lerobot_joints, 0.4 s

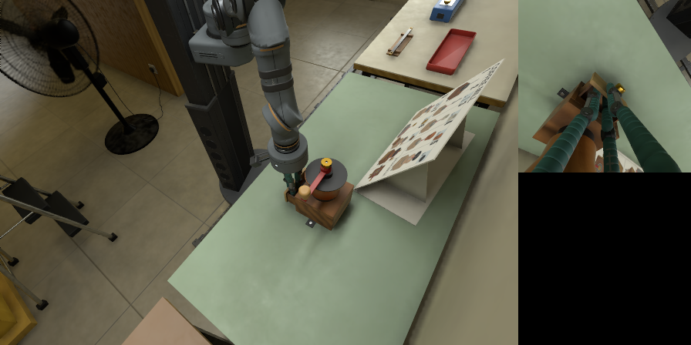R joints 48 1 56 114 -167 -12 51, 388 -367 49, 3 2 -100, -96 29 -2, 14. Torso joints 857. Base. Camera 565 -797 759, -34 50 -80, 91 38 -15
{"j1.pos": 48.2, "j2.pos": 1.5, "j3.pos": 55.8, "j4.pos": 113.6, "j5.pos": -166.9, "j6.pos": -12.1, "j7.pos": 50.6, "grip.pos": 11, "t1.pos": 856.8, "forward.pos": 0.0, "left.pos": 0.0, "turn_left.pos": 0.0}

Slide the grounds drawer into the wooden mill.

{"j1.pos": 49.3, "j2.pos": -0.7, "j3.pos": 56.3, "j4.pos": 111.4, "j5.pos": -166.0, "j6.pos": -14.7, "j7.pos": 49.7, "grip.pos": 21, "t1.pos": 856.8, "forward.pos": 0.0, "left.pos": 0.0, "turn_left.pos": 0.0}
